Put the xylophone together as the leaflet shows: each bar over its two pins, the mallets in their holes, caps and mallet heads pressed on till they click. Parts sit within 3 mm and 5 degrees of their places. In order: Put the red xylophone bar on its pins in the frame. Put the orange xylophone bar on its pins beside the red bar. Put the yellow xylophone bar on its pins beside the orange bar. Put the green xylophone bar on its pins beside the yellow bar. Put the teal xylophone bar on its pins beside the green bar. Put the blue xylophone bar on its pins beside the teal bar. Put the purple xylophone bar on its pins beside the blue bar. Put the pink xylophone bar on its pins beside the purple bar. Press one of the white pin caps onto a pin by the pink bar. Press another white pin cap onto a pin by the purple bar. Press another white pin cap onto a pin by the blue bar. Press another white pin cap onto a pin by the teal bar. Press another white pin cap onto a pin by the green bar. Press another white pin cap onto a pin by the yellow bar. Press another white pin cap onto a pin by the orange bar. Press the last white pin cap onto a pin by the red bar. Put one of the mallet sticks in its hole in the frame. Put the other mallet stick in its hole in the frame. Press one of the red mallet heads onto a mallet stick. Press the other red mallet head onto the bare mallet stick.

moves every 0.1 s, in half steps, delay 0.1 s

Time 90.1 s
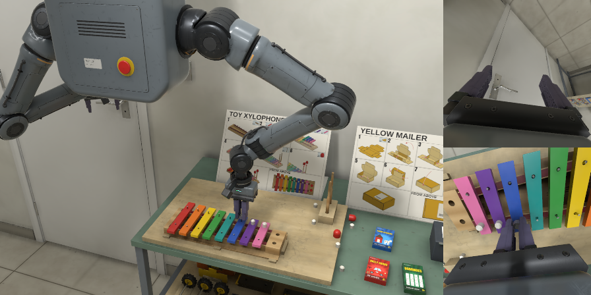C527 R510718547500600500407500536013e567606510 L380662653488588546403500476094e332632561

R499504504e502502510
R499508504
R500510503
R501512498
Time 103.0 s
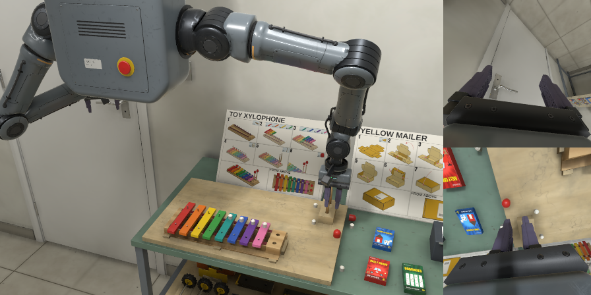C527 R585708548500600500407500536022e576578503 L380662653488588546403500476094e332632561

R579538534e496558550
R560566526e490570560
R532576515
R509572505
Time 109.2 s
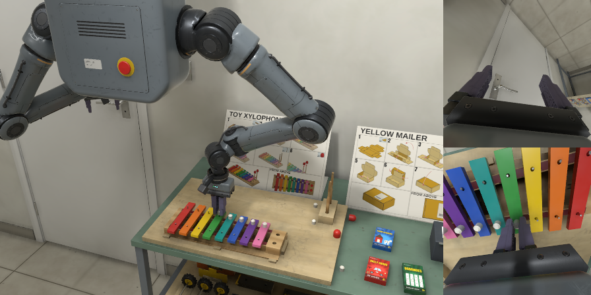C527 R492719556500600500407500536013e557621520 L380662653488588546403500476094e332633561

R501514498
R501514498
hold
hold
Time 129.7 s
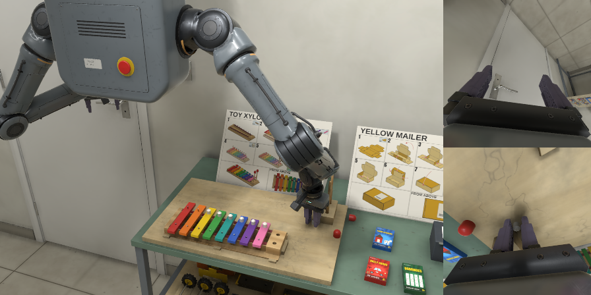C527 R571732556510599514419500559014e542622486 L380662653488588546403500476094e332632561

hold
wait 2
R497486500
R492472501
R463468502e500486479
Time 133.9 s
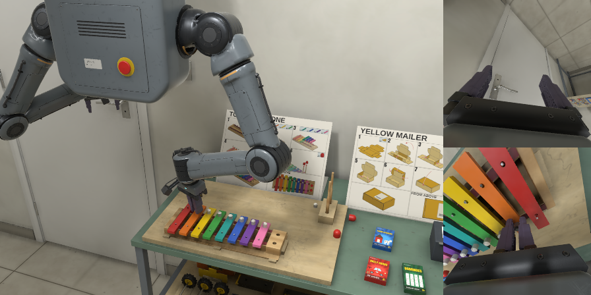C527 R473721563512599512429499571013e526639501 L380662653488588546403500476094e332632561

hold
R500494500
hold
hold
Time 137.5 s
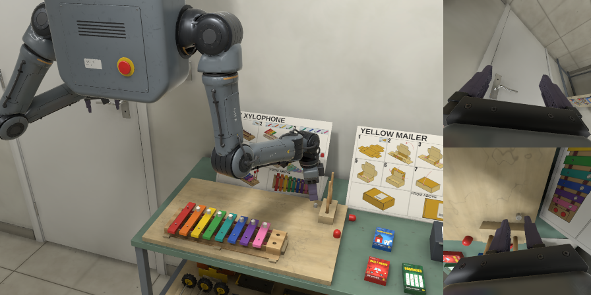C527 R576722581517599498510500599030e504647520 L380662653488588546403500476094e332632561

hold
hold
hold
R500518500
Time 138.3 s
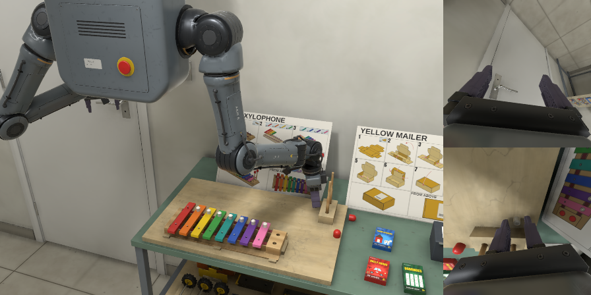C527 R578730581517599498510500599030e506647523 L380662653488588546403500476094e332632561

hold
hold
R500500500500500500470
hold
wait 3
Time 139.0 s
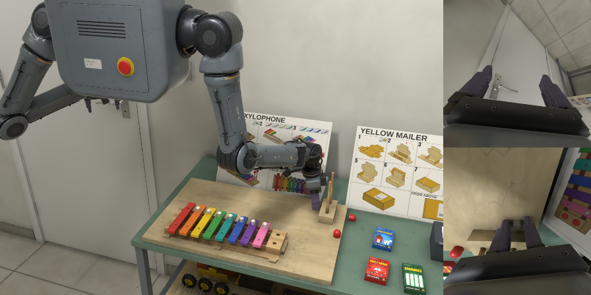C527 R578731581517598498510500599021e506647524 L380662653488588546403500476094e332632561

hold
hold
hold
R498486499
R489472498
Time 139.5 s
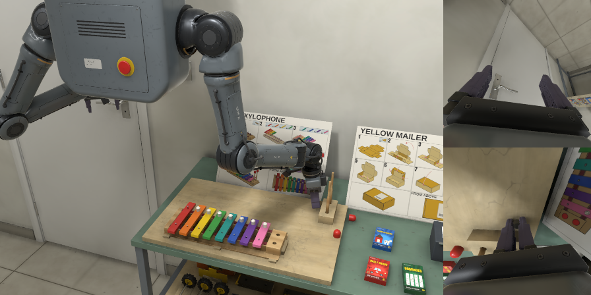C527 R578731581517598498510500599013e506647524 L380662653488588546403500476094e332632561

R457468494500494500500
R424472492500486500500
R404480488500482500500
R397484490500480500500
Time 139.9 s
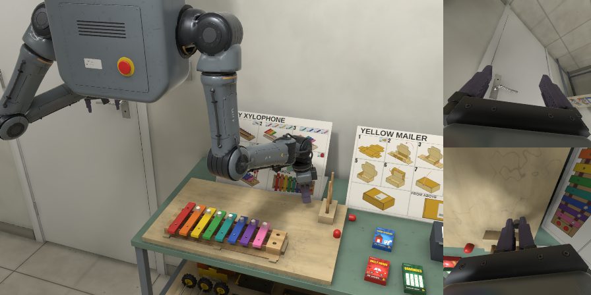C527 R567724580518598499504500600013e500647517 L380662653488588546403500476094e332632561

R394486490500480500500
R393488489500480500500
R394488487500482500500
R394488490499482502500e510476434
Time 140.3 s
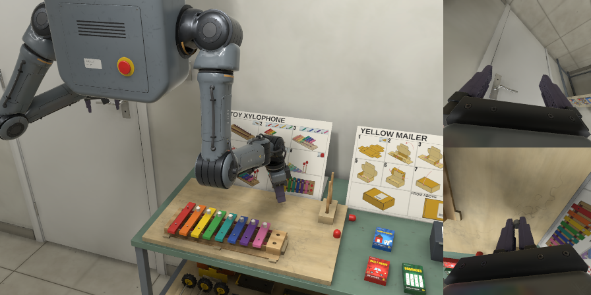C527 R540721576518598502487500599013e492643497 L380662653488588546403500476094e332632561

R396488491499480502500e529476440
R396486491502480501500
R393486492502482501500
R392488490500482500500
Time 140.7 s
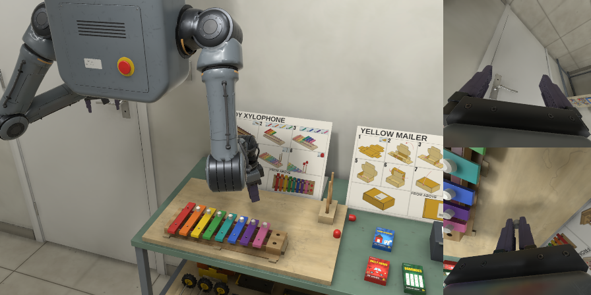C527 R520718574517598505474500597013e498639487 L380662653488588546403500476094e332632561

R394488490500480500500
R394486490499480502500
R396488491499482502500
R400488492499482502500
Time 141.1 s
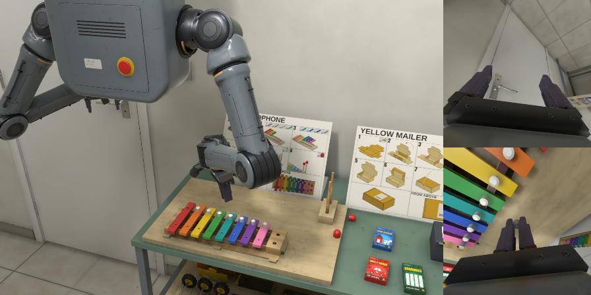C527 R493715571516598508459500591013e523637493 L380662653488588546403500476094e332632561

R402488491499482502500
R402488491500482500500
R410496493500484500500
R422508495500486500500
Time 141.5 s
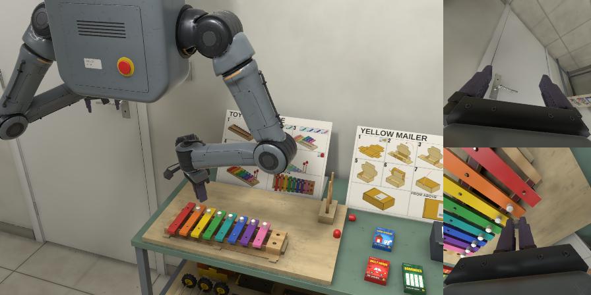C527 R473713569515598510447500585013e531639517 L380661653488588546403500476094e332632561

R440516495499490502500
R470520501
R492516501500498500500
hold
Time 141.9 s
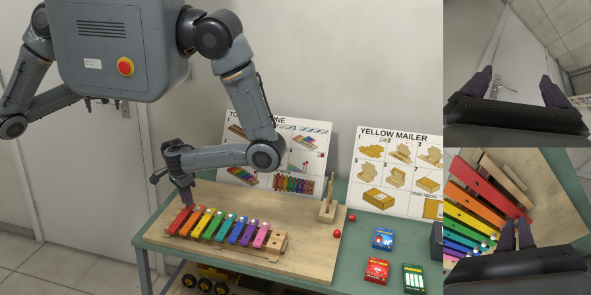C527 R465717568515598510444500583013e526642519 L380662653488588546403500476094e332632561

hold
hold
hold
R499502502
R499504502
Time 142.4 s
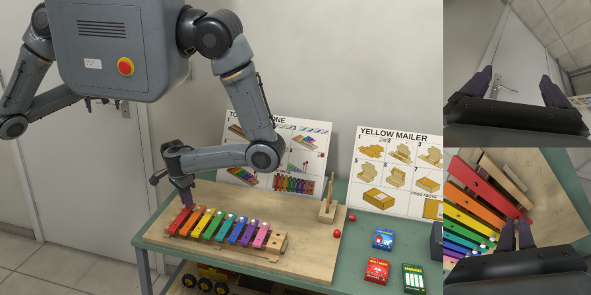C527 R465717568515598510443500582013e526642519 L380662653488588546403500476094e332632561

R497506500
R500510500
R500514500
R501516498
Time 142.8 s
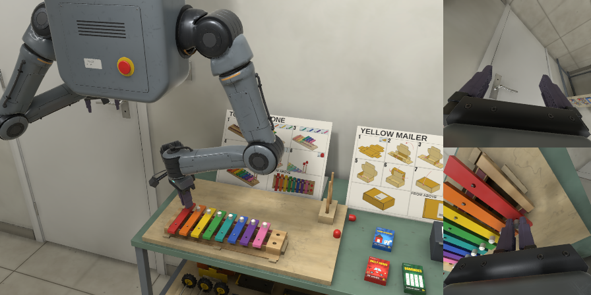C527 R465719568515598510443500582013e524642518 L380662653488588546403500476094e332632561

R498514499
R498512499
R498510499
R498508499
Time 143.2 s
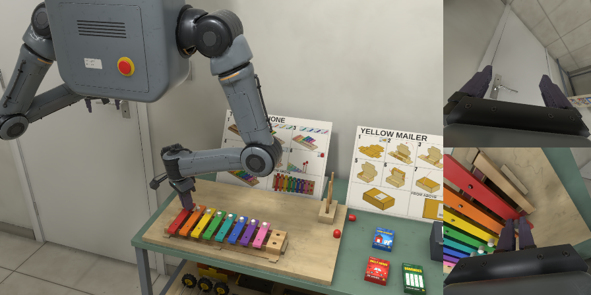C527 R465721568515598510443500582013e522643515 L380662653488588546403500476094e332632561

R498500499
R498492499
R498490499
hold
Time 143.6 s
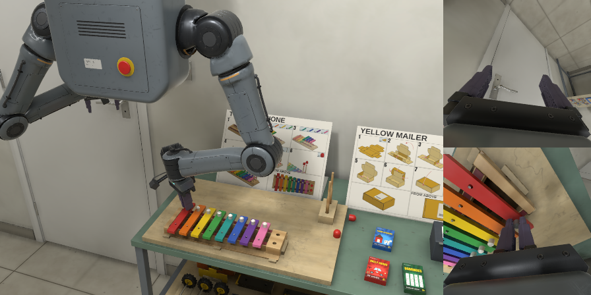C527 R464720568515598510443500582013e523643516 L380662653488588546403500476094e332632561

R499496502
hold
hold
R499500502
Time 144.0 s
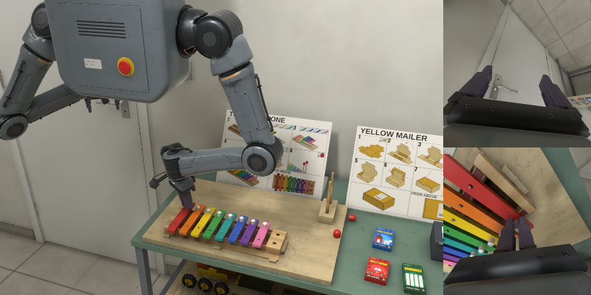C527 R465720568515598510443500582013e523643516 L380661653488588546403500476094e332632561

R499504502499500502510
hold
R498500499
hold
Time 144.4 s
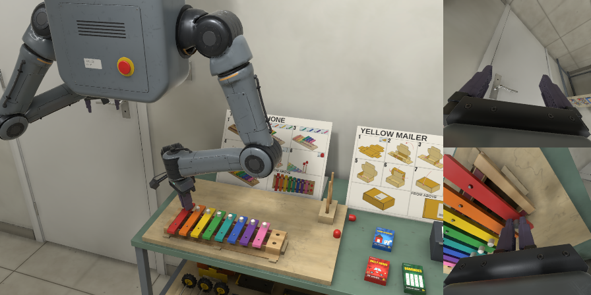C527 R464721568514599510443500582013e522643514 L380662653488588546403500476094e332632561

hold
hold
hold
R501488498
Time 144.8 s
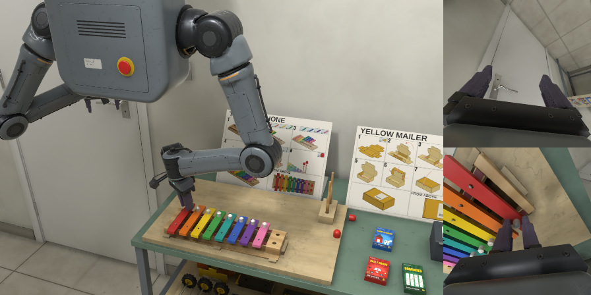C527 R464720568514599510443500582023e522643514 L380662653488588546403500476094e332632561

R500474500
R500458503
R502450501
R502458501
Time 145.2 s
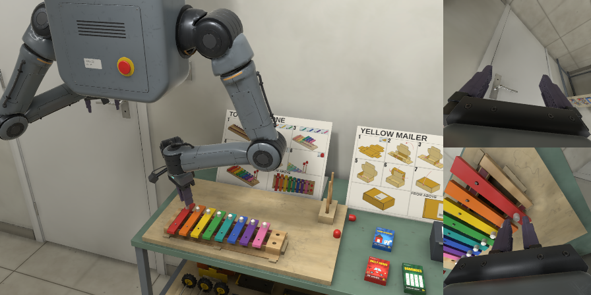C527 R464713568514599510443500582023e527642521 L380662653488588546403500476094e332632561

R500472500
R500488497
hold
R500500500
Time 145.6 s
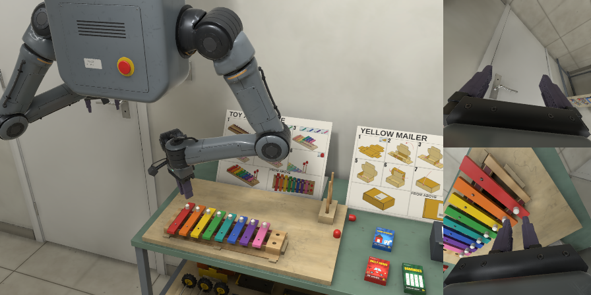C527 R464708568514599510443500582023e532640530 L380662653488588546403500476094e332632561

hold
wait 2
R500496500e503494503 L500496500
R500484500e503482503 L500484500e501484498
R500468500e503466503 L500468500e501468498
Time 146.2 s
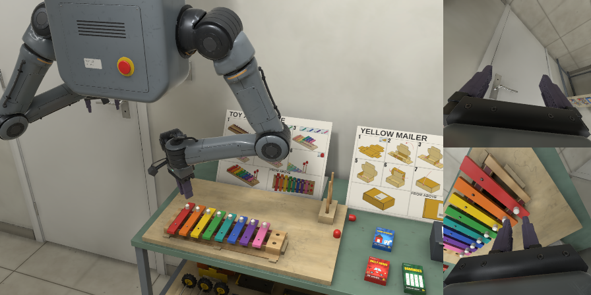C527 R464708568514599510443500582023e532639530 L380661653488588546403500476094e332632561

R500456500500500500500e505458507 L500456500e499458502
R500450500e506456511 L500450500e496458505
R500454500e505458507 L500454500e497460503
R500460500e502460501 L500460500e500462500
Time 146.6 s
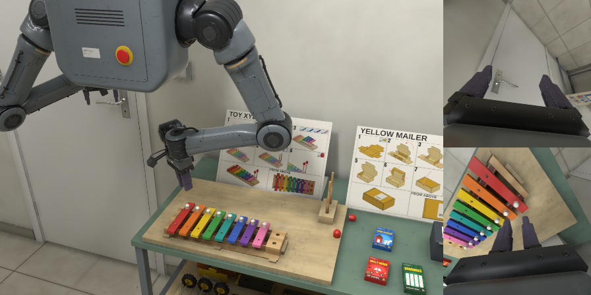C527 R464699568514598510443500582023e533631532 L380652653488588546403500476094e332624561

R501462498e500460500 L500462500e501462498
R500462500e498460499 L500462500e501460498
R499470502e494464489 L500470500e502460494
R500486500e492476485 L500486500e502474494
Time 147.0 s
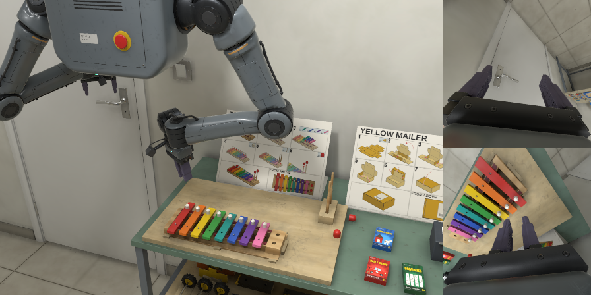C527 R464690568514598510443500582023e533622532 L380643653488588546403500476094e332615561

Re497492492 Le500490497
hold
hold
hold
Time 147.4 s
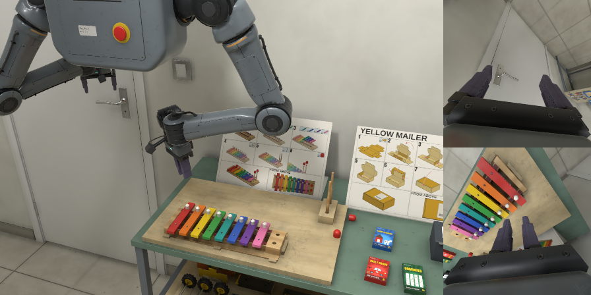C527 R464688568514598510443500582023e532619530 L380641653488588546403500476094e332612561

hold
B500496500
B500487500
B500476500
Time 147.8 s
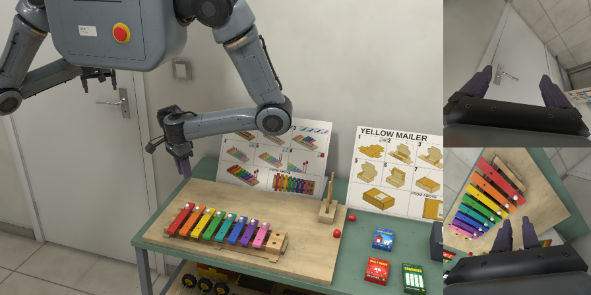C527 R465688568514598510443500582023e532619530 L380641653488588546403499476094e333612560

B500465500
B500456500
B500448500
B499442500
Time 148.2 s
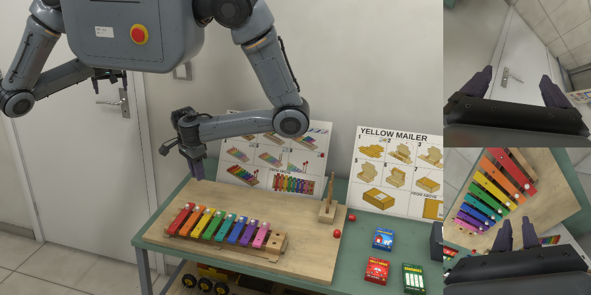C527 R478688563514598510443500582023e546619525 L393641648488588546403500476094e346612555

B499438500
B500436500
B501435500
B500436500
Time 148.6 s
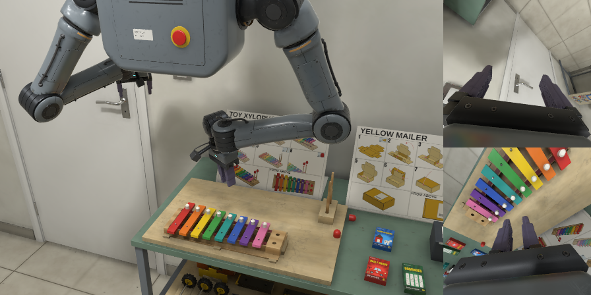C527 R504688553514598510443500582023e571619515 L419641638488588546403500476094e371612545

B500439499
B500444499
B500451500
B500460500
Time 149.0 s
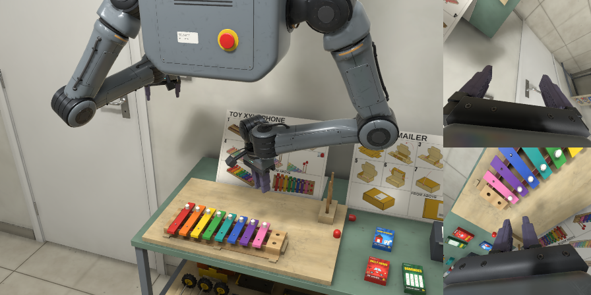C527 R529688543515598510443500582023e596619505 L445641628489588546403500477094e397612536

B500469500
R496500502 B500479500
B500489500
hold
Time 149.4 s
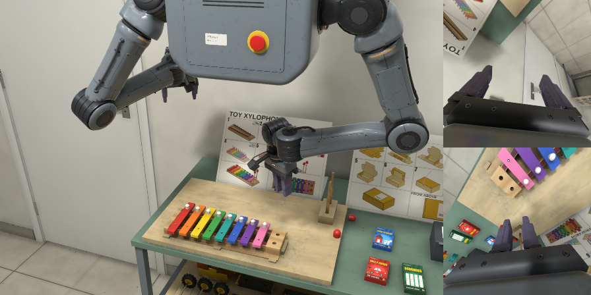C527 R543688538514598510443500582023e610619500 L458641623489588546403500477094e410612531

hold
hold
hold
hold
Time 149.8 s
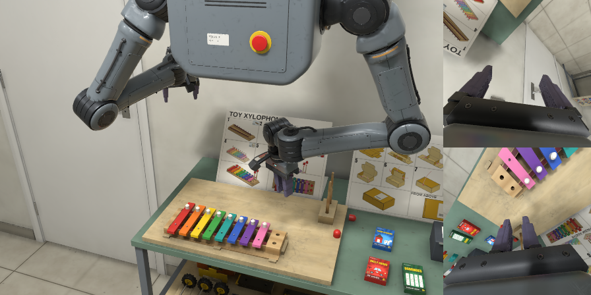C527 R543688538514598510443500582023e610619500 L459641623488588546403500477094e411612530

hold
R509500505499496502507
R521500513497490503500
R538500523496482505500
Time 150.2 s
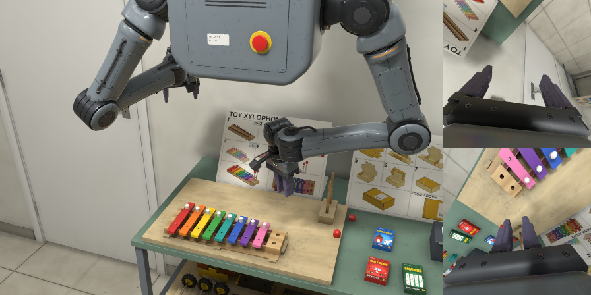C527 R544688538514599510442500582023e611619498 L459641623488588546403500477094e411612530

R552500532496476505500
R562502536495474503500
R563500537495474503500
R566500540496472505500
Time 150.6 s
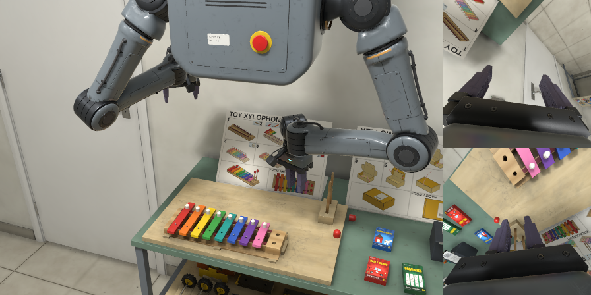C527 R555688545509599507430501571030e604620477 L459641623489588546403500477094e411612530

R572500545495470506500
R577502543493468505500
R574502543493468505500
R566504537493470505500
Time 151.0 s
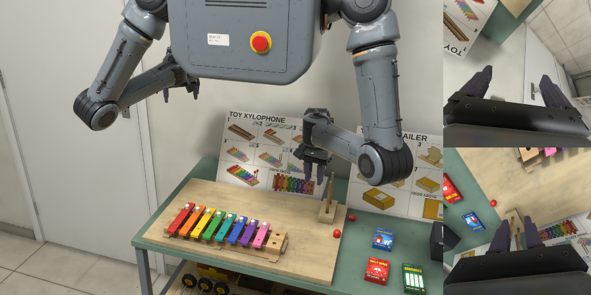C527 R570688554504600504415501553030e583622465 L459641623489588546403500477094e411612530

R550506531496476505500
R537508522497484503500
R524512513497492500500
R512512508
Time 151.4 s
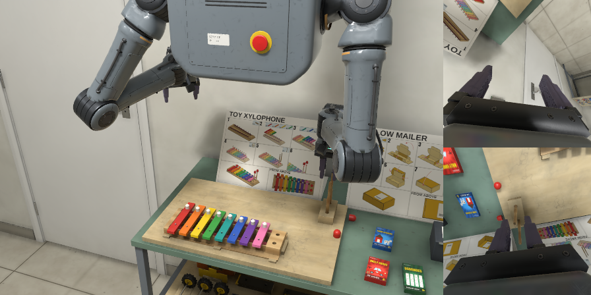C527 R582689560499600500407500537030e572624472 L459641623488588546403500477094e411612530

R505508504501500498500
hold
hold
hold
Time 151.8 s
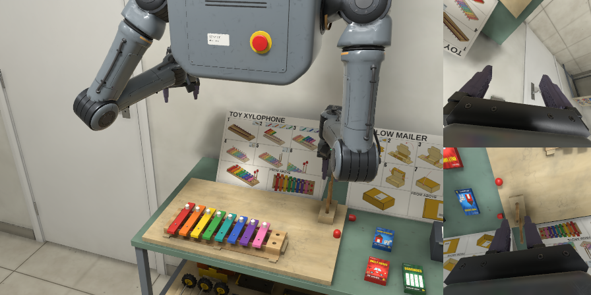C527 R584691562500600500407500536030e572625474 L459641623488588546403500477094e411612530

hold
hold
R502498501
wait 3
R497514500
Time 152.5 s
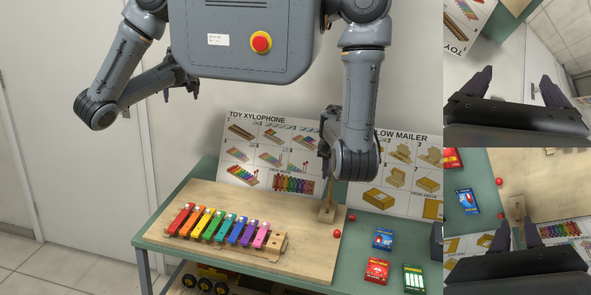C527 R584691562500600500407500536030e572625474 L459641623488588546403500477094e411612530

R497530500
R498546499
R500554500
R500544500
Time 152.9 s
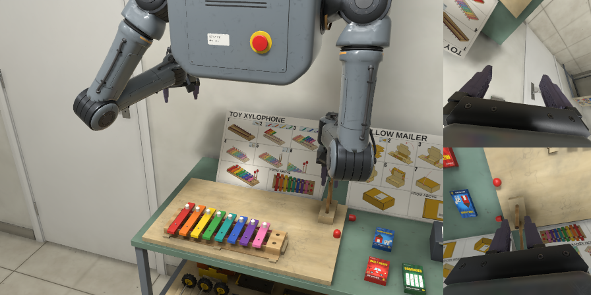C527 R583699562500600500407500536030e570625475 L459641623488588546403500477094e411612530

R498528499
R500512500
R500504500
hold
